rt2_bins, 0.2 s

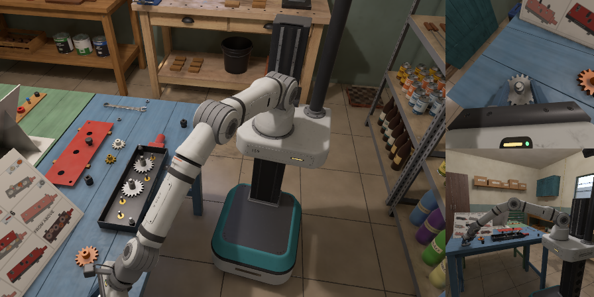R 824 -336 31, 43 -53 -73, -78 -63 0, 44. Base. Camera 1042 67 898, -70 -19 -68, -27 96 1

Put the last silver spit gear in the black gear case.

0 128 128 128 127 128 128 153 128 128 128
